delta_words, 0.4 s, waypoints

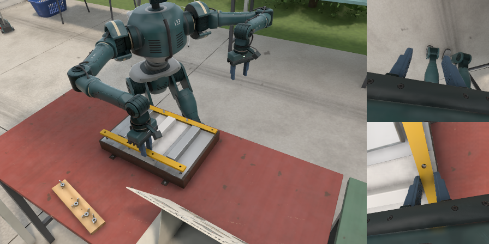R -174 748 695, 0 100 0, -53 0 -85, 24. L 223 698 1103, 0 100 -1, -90 0 -43, 57. Base. Camera 842, -3 66 75, 100 5 0

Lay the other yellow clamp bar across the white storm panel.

R down 10 tipaway 0 close 24 L right 0 B500500500
